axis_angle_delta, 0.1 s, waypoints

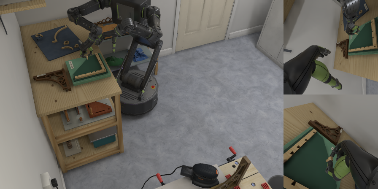R 522 -79 113, 3 0 -100, 85 -53 2, 4, tips 17 34 106, 18 59 108, 6 45 63, -10 43 56, -22 42 51. L 612 196 361, 40 -13 -91, -1 99 -14, 96, tips 15 12 123, 21 -106 124, 4 -106 125, -13 -107 122, -28 -104 102. Base. Camera 1728 1132 1370, -61 -36 -71, -52 86 0

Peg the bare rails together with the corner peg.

right position: -0.5 7.8 -0.6; rotation: -0.14 -0.20 0.97 1.9; gripper: 0.1; thumb: 0.0 0.3 -0.2; index: 0.1 -0.6 -0.3; middle: 0.0 -0.1 0.0; ring: 0.0 -0.1 0.0; little: 0.0 0.0 0.0
left position: 0.0 0.0 0.0; rotation: -0.14 0.84 0.53 0.3
base: 0.0 0.0 0.0
